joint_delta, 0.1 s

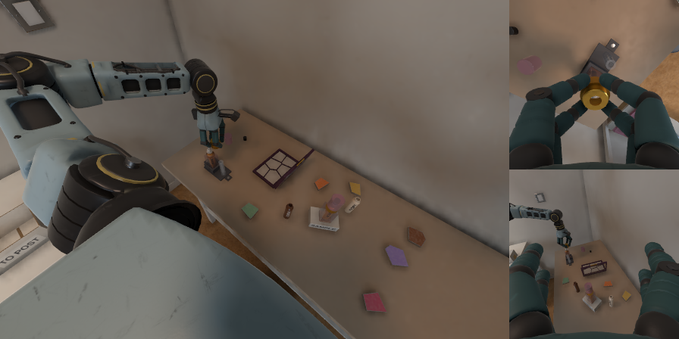R joints 38 28 13 114 104 -93 72, 450 -170 472, 25 95 -17, 96 -27 -12, 112, tips 19 -66 131, 19 66 131, -19 66 131, -19 -66 131. L joints 42 100 -53 115 92 -77 50, 362 454 155, 0 0 -100, -83 -55 0, 9, tips 19 13 130, 19 -12 130, -19 -14 131, -19 16 131. Torso joints 700. Base. Camera 112 53 620, 44 39 -81, 66 -75 0

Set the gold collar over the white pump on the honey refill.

R496502508503505497500500t500500500i500500500m500500500r500500500 L501506500510500500506491t499495499i500511496m500511496r500488496 B517516508
